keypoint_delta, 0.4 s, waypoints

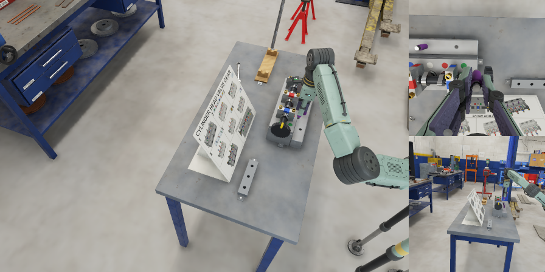R 361 862 772, -1 100 0, -36 -1 -93, 14. Base. Camera 1107, -2 80 60, 100 3 0

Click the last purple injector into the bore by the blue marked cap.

R549527549499501495503501508
